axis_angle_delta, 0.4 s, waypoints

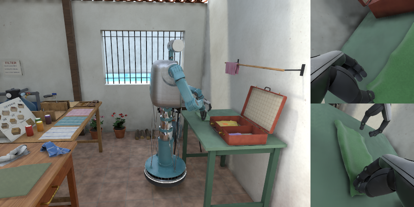R 370 -60 20, 0 0 -100, 77 64 0, 0, tips 16 48 123, 25 51 125, 6 47 124. L 472 132 52, 1 0 -100, -94 35 -1, 34, tips 15 -22 124, 21 -71 125, 4 -71 126. Base. Camera -273 -1755 682, 9 96 -27, 100 -9 0

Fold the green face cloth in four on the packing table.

right position: 0.0 0.0 -0.1; rotation: -0.03 0.60 -0.80 0.4; thumb: 0.2 2.2 -1.2; index: -0.6 -1.5 -0.7; middle: -0.1 -0.7 -0.4
left position: 0.2 0.3 1.7; rotation: 0.01 0.03 -1.00 17.4; gripper: 3.4; thumb: 0.0 0.0 0.0; index: 0.0 0.0 0.0; middle: 0.0 0.0 0.0
base: 0.0 0.0 0.0
